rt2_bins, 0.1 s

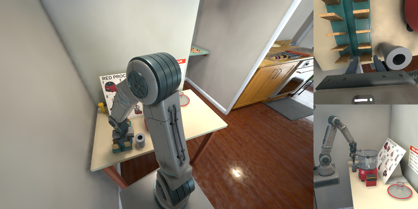R 383 114 75, 0 0 -100, -27 -96 0, 46. Base. Camera -2 110 684, 66 -36 -66, -48 -88 0

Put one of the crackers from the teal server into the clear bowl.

0 128 128 128 128 128 128 182 128 128 128
